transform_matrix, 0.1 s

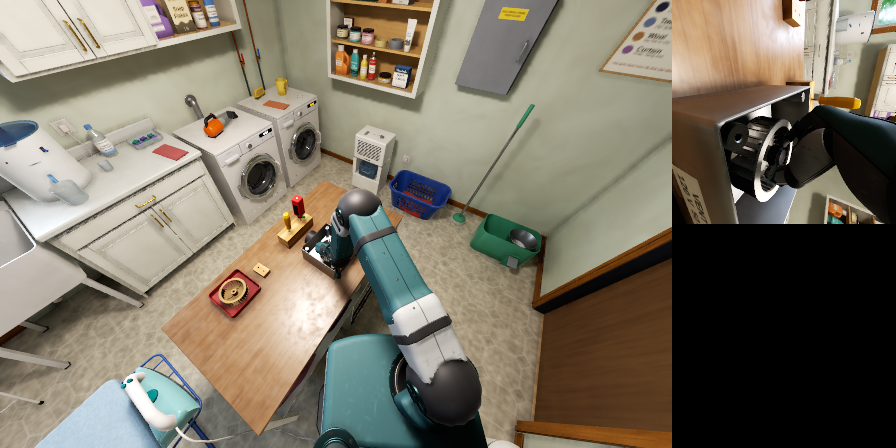R 587 242 75, 62 -28 -73, 32 94 -9, 21, tips 15 22 124, 16 72 126, 6 43 74. Base. Camera 16 178 955, 63 4 -78, 6 -100 0
matrix: -0.718 0.317 0.620 0.587 0.177 0.944 -0.277 0.242 -0.673 -0.089 -0.734 0.075; gripper: 0.021; thumb: 0.015 0.022 0.124; index: 0.016 0.072 0.126; middle: 0.006 0.043 0.074
base: 0.000 0.000 0.000

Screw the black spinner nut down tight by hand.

matrix: -0.727 0.331 0.602 0.588 0.195 0.939 -0.282 0.242 -0.659 -0.088 -0.747 0.074; gripper: 0.013; thumb: 0.015 0.027 0.124; index: 0.015 0.066 0.126; middle: 0.006 0.044 0.074
